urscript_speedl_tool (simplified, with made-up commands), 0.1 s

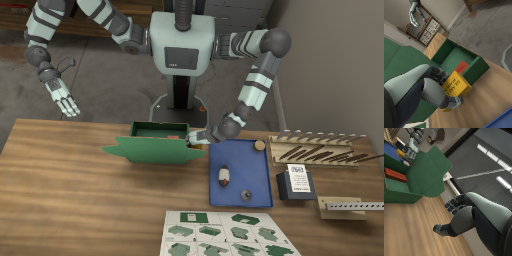R -382 656 361, 24 91 -35, 48 -42 -77, 46, tips 13 10 104, 17 69 105, 4 68 106, -10 69 102. L 70 748 275, 0 100 0, 100 0 -2, 44, tips 13 -9 105, 18 -66 105, 3 -66 105, -11 -66 102. Base. Camera 1687, 7 91 41, 100 -7 0

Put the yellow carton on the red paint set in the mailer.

right: speedl(in_tool([0.000, 0.000, 0.000, 0.00, 0.00, 0.00]), a=5)
right: rq_move(109)
right: set_thumb([0.000, 0.000, 0.000])
right: set_index([0.000, 0.000, 0.000])
right: set_middle([0.000, 0.000, 0.000])
right: set_ring([0.000, 0.000, 0.000])
left: speedl(in_tool([0.016, -0.287, -0.012, 0.00, 0.00, 0.00]), a=5)
left: rq_move(160)
left: set_thumb([0.000, 0.000, 0.000])
left: set_index([0.000, 0.000, 0.000])
left: set_middle([0.000, 0.000, 0.000])
left: set_ring([0.000, 0.000, 0.000])
set_base([0.000, 0.000, 0.00])
